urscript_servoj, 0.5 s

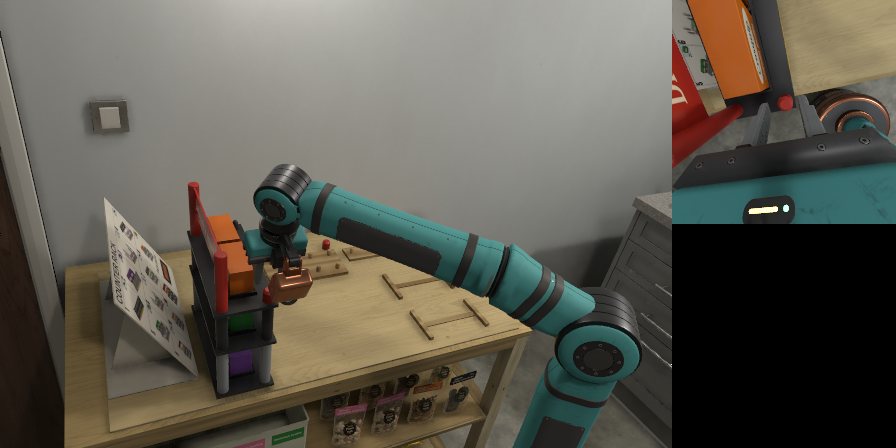R joints -56 -5 89 -11 86 -132, 424 453 321, 25 4 -97, 13 -99 0, 39. Camera -411 613 985, 80 -28 -53, -26 -96 10
servoj([-0.9691, -0.0806, 1.5455, -0.1918, 1.4982, -2.3083])
rq_move(165)

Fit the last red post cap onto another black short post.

servoj([-0.8074, -0.0361, 1.4842, -0.1525, 1.5251, -2.3923])
